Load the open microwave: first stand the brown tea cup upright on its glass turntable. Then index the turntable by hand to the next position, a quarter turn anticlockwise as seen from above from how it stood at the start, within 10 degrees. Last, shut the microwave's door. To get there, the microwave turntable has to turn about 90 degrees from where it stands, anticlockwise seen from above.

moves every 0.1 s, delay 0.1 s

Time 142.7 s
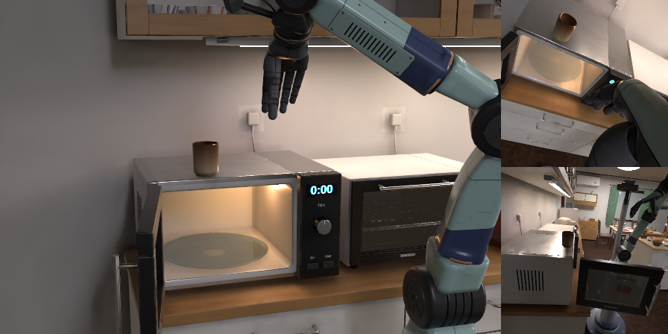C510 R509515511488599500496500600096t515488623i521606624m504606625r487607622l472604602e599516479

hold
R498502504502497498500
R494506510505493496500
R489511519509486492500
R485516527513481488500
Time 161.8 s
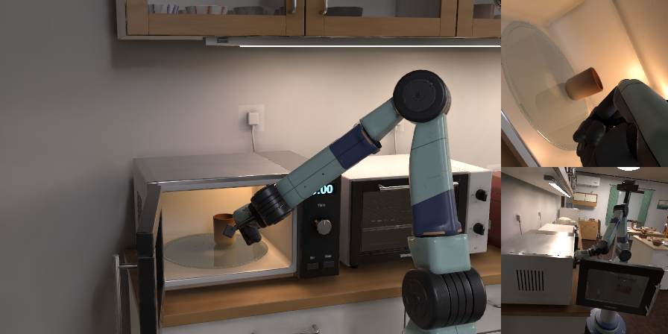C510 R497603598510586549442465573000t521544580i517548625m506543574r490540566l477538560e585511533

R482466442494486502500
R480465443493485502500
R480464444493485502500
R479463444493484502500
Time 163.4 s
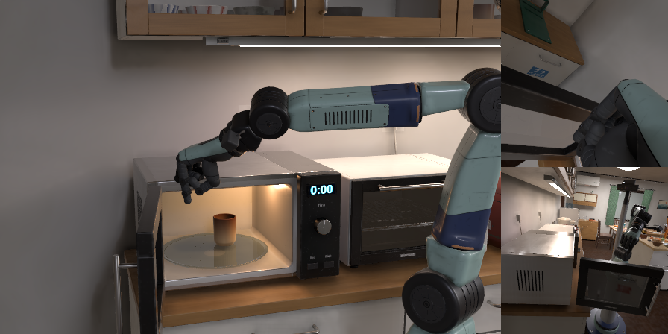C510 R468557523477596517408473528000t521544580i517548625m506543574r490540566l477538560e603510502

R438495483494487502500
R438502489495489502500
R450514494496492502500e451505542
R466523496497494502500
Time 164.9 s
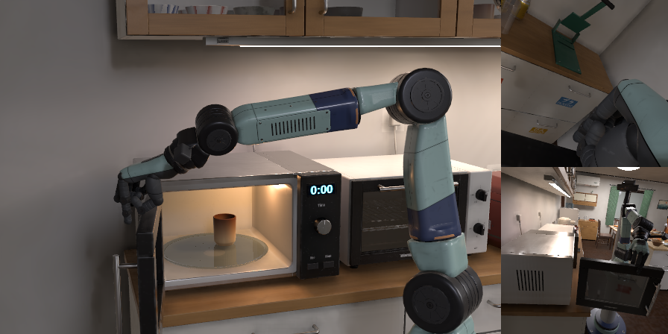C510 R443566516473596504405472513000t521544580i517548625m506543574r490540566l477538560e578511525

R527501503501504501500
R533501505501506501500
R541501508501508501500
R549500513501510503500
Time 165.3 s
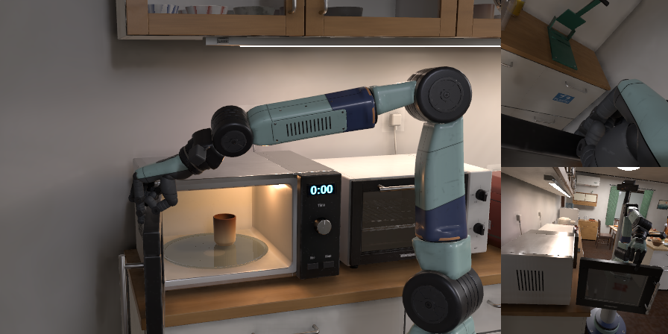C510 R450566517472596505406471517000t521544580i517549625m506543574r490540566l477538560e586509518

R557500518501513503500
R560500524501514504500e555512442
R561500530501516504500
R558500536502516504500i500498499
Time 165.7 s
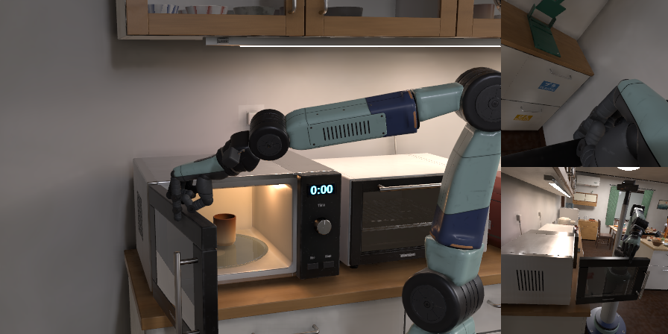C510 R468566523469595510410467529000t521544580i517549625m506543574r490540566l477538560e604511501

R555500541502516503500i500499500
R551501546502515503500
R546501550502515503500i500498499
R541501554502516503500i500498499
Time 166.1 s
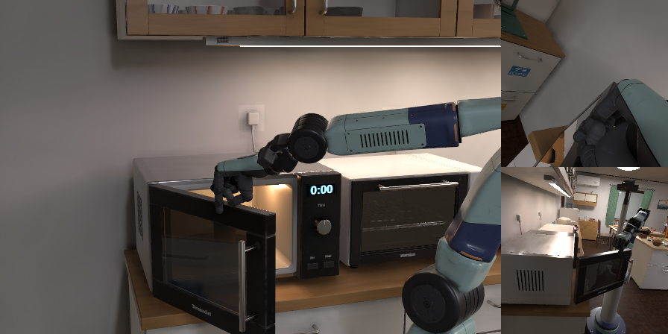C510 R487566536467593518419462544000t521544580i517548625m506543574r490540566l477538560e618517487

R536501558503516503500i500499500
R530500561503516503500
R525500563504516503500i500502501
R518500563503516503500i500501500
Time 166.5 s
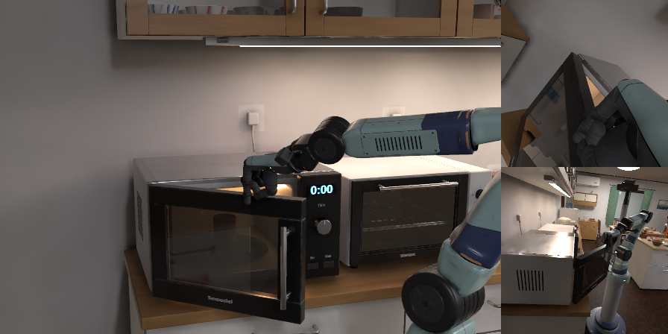C510 R500566555467591526429458557000t521544580i517547624m506543574r490540566l477538560e620520481

R512500563503515502500
R506500559503514502500
R502500553503513502500i500499500
R499500544503511502500i500498500
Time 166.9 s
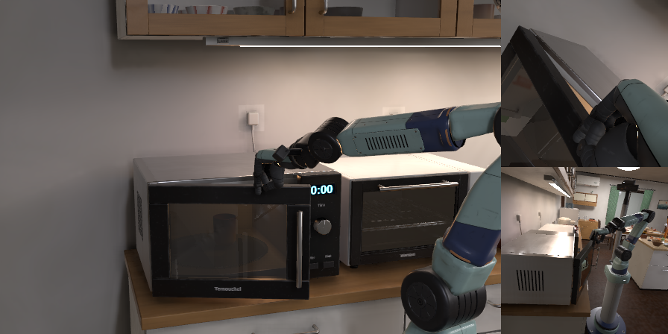C510 R504566577470589534441454567000t521544580i517548624m506543574r490540566l477538560e610517481

R496500537503509502500i500499500
R496500528502507501500i500501500
R496500521502505501500
R497500514501503501500
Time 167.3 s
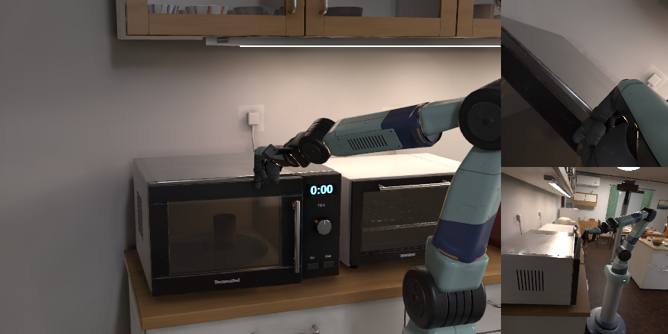C510 R504566591473587540451451572000t521544580i518546624m506543574r490540566l477538560e596514484

R497500511501502501500
R498500510501502501500i500502501
R498500509501502500500
R498500507
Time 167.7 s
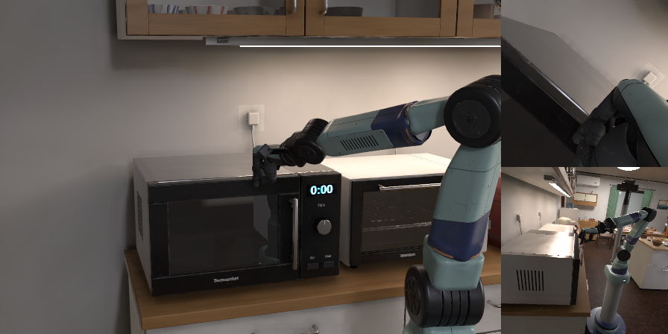C510 R503566595473587542453450573000t521544580i518546624m506543574r490540566l477538560e593514485

R499500504i499502501
hold
Ri499506502
hold
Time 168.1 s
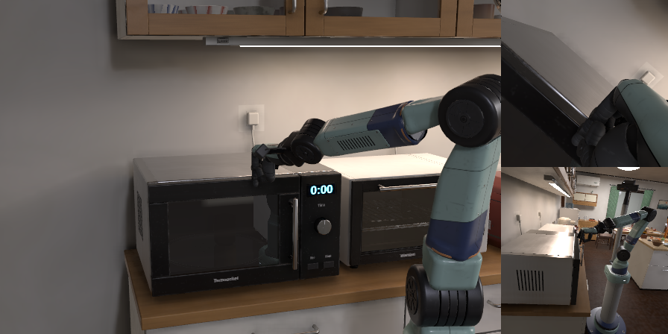C510 R502566597473586543454450573000t521544580i518542622m506543574r490540566l477538560e592513485

hold
R503496492i498507503
R506492483i498508503
R510485470i498507503
R511481461i500502501
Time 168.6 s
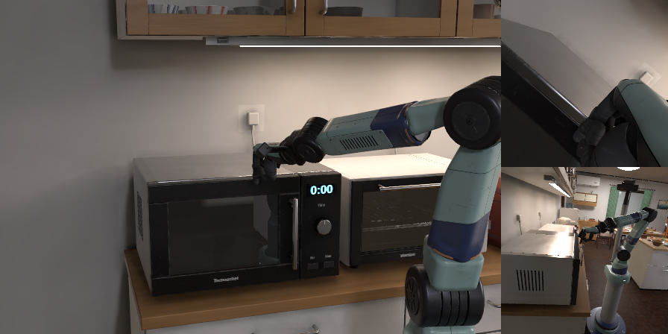C510 R503564593473586543454450573000t521544580i517549625m506543574r490540566l477538560e593514483

R513479457i500499500
R512479458i500498499e528519467
R511483465
R508487473i500499500
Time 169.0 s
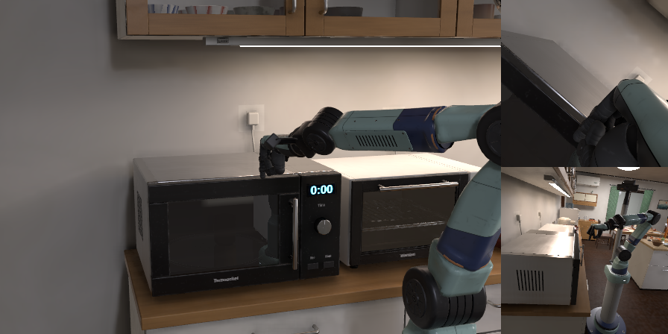C510 R508557578473586543454449573000t521544580i517548624m506543574r490540566l477538560e605521470

R505492484i500498500
hold
Ri500499500
R500500500
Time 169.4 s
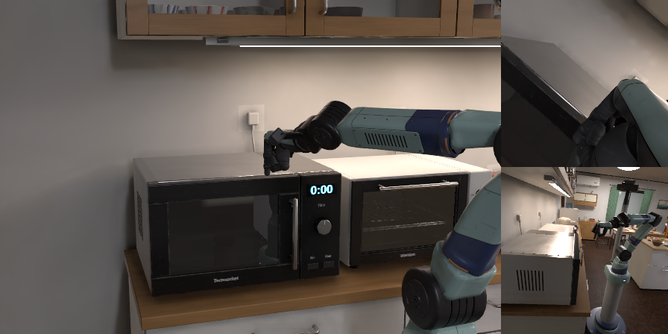C510 R509555574473586543454450573000t521544580i518546624m506543574r490540566l477538560e607523467

Ri500502501
hold
Rt500500502i500503501
Rt499498518i499517504m499501511r500499505l501500501
Rt497481538i500534504m498510531r499501525l501498514
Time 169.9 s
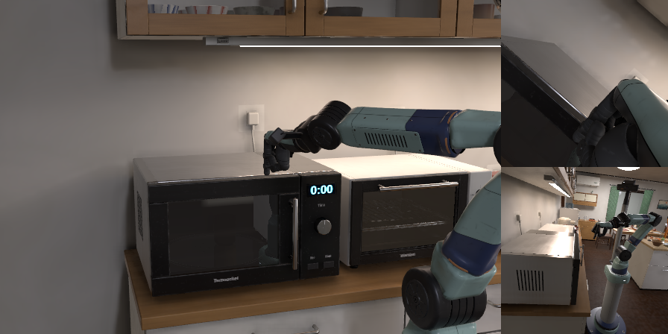C510 R509555574474586543454450573000t521544585i517552626m506543577r490540567l478538560e607523467

Rt495458540i502544501m498538547r498527550l499510538
Rt495448524i504540497m498559538r498555549l495543546
Rt497463506i504528495m500544519r498563527l494565527
Rt499482499i502515496m501526502r500536506l496550506
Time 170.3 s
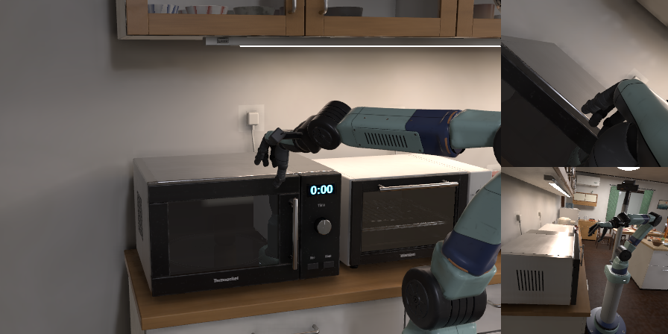C510 R509555574474586543454450573078t516500625i520596627m503588626r488577622l475562607e607523467

Rt500493499i501507498m500512499r500517498l499527493
Rm500508499r500507499l500509496
Rl500505497
hold
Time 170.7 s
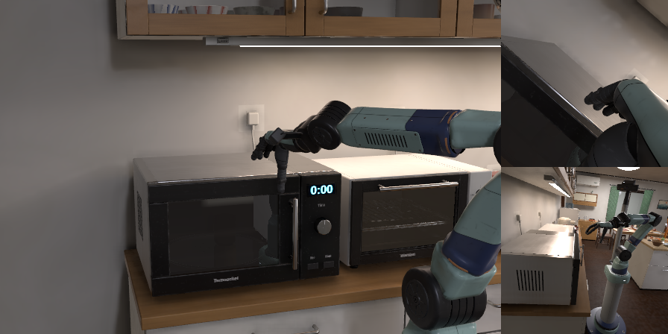C510 R509555574474586543454450573096t515488623i521605624m504606625r488606622l472603603e607523467

Rr500501500
hold
hold
hold
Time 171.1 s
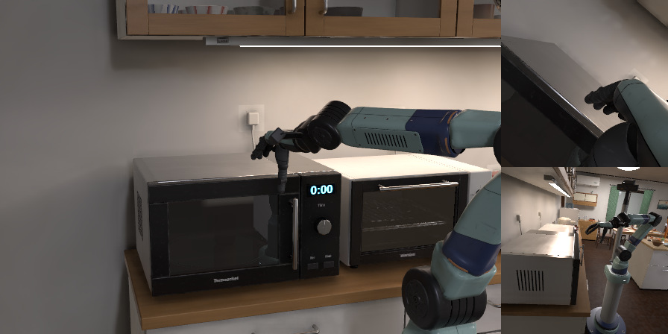C510 R509555574474586543454450573096t515488623i521606624m504606625r488607622l473601604e607523467

hold
hold
hold
hold
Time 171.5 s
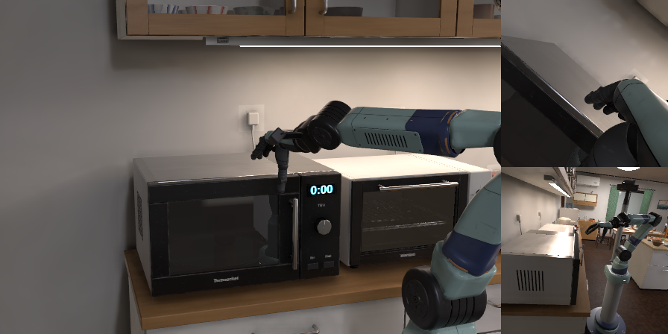C510 R509555574474586543454450573096t515488623i521606624m504606625r488607622l473601604e607523467

done
